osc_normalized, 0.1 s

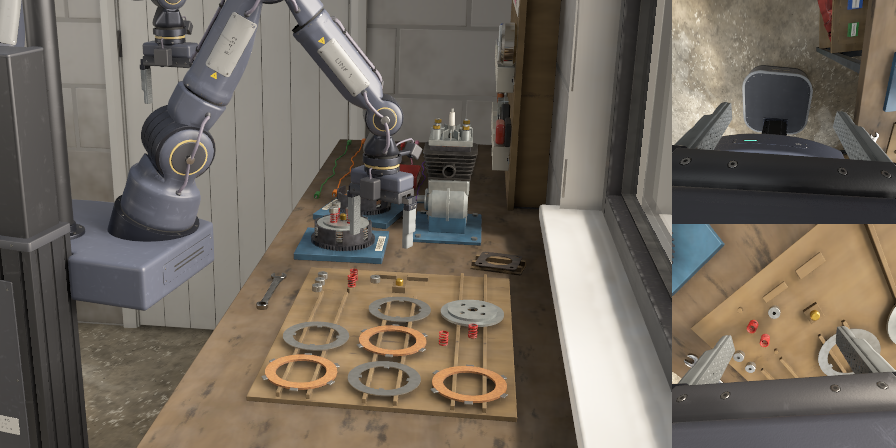R 189 -544 108, 0 0 -100, -34 -94 0, 110. L 377 -20 291, 0 0 -100, 0 -100 0, 110. Base. Camera -1390 -1011 668, 90 31 -31, 33 -94 0

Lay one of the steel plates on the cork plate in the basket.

[-0.123, -0.075, -0.031, 0.002, -0.002, -0.018, -1.00, 0.000, 0.000, 0.000, 0.000, 0.000, 0.000, -1.00, 0.000, 0.000, 0.000]
